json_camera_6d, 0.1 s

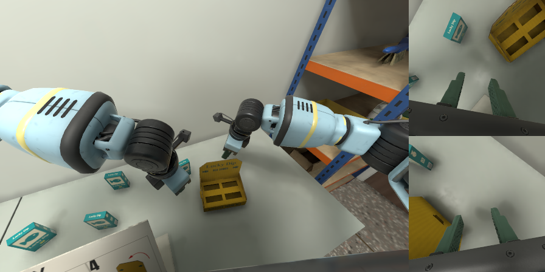R 89 56 580, -18 55 82, 36 -74 57, 48. L -85 133 426, 3 56 83, 73 55 -40, 41. Base. Camera 560, 0 -72 -69
{"right": {"position": [0.089, 0.056, 0.580], "rotation": [-0.914, -0.399, 0.069, 0.364, -0.736, 0.570], "gripper": 0.048}, "left": {"position": [-0.085, 0.133, 0.426], "rotation": [0.684, -0.617, 0.389, 0.729, 0.554, -0.402], "gripper": 0.041}, "base": [0.000, 0.000, 0.000]}

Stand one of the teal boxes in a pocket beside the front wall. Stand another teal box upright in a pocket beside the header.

{"right": {"position": [0.040, 0.046, 0.586], "rotation": [-0.847, -0.511, 0.146, 0.501, -0.676, 0.541], "gripper": 0.057}, "left": {"position": [-0.111, 0.132, 0.425], "rotation": [0.562, -0.685, 0.464, 0.827, 0.453, -0.332], "gripper": 0.048}, "base": [0.000, 0.000, 0.000]}
